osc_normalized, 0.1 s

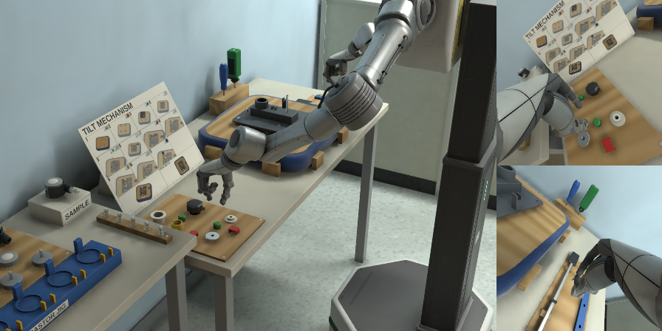R 476 -340 112, 2 0 -100, 100 1 2, 0, tips 18 42 122, 19 61 124, 7 48 69, -11 45 62. L 447 574 100, 0 0 -100, -100 -1 0, 15, tips 15 -29 134, 16 -72 135, 7 -47 80, -11 -43 71. Base. Camera -458 1999 1116, 43 -77 -48, -87 -49 0

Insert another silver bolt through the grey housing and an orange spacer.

[0.000, 0.141, 0.030, 0.007, -0.018, 0.004, 1.00, 0.000, 0.000, 0.000, 0.000, 0.000, 0.000, 0.000, 0.000, 0.000, 0.000, 0.000, 0.000, 0.000, 0.000, 0.000, 0.000, 0.000, 0.000, 0.71, 0.000, 0.000, 0.000, 0.000, 0.000, 0.000, 0.000, 0.000, 0.000, 0.000, 0.000, 0.000, 0.000, 0.000, 0.000]
